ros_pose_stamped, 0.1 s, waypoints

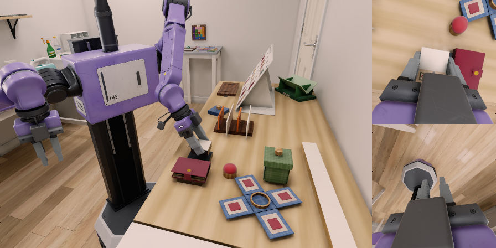R 330 -340 953, 0 0 -100, -17 -99 0, 26. L 481 78 865, 43 26 -86, 52 -86 0, 60. Base. Camera 961 -382 1303, -68 56 -47, 66 75 -5
right_pose: {position: {x: 0.3300, y: -0.3405, z: 0.9527}, orientation: {x: 0.996, y: -0.084, z: -0.001, w: 0.002}}
right_gripper: {position: 0.0256}
left_pose: {position: {x: 0.4806, y: 0.0778, z: 0.8652}, orientation: {x: -0.930, y: -0.259, z: -0.252, w: 0.071}}
left_gripper: {position: 0.0598}
base: {forward: 0.0000, left: 0.0000, turn_left: 0.000}

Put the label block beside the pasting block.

right_pose: {position: {x: 0.3295, y: -0.3404, z: 0.9528}, orientation: {x: 0.996, y: -0.084, z: -0.001, w: 0.002}}
left_pose: {position: {x: 0.4794, y: 0.0777, z: 0.8583}, orientation: {x: -0.929, y: -0.259, z: -0.253, w: 0.071}}
left_gripper: {position: 0.0497}
base: {forward: 0.0002, left: 0.0000, turn_left: -0.001}
